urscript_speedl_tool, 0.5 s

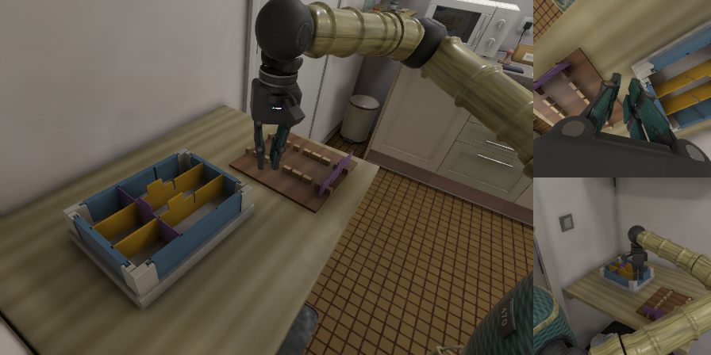R 35 329 472, -1 100 0, -99 -1 -11, 16. Camera 471, 6 63 77, 100 -10 0

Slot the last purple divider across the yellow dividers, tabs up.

speedl(in_tool([-0.078, -0.193, 0.001, 0.00, 0.00, 0.72]), a=5)
rq_move(219)
